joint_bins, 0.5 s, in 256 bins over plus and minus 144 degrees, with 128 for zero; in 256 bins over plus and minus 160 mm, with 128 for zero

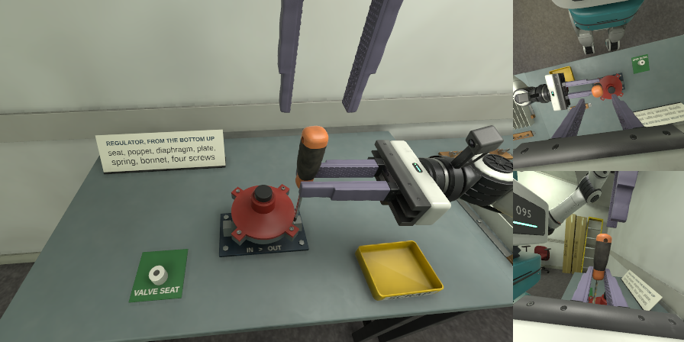R joints 37 67 -48 117 159 -47 91, 374 -74 240, 0 100 0, 100 0 0, 26. L joints 128 -4 -89 64 -54 104 -107, 390 -71 361, 0 0 -100, 0 100 0, 64. Torso joints 369. Base. Head 0 46. Camera 151 0 489, 70 0 -72, 0 -100 0

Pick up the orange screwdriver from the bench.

126 127 130 128 126 128 130 0 128 128 128 128 128 128 128 127 128 128 128 128 128 128
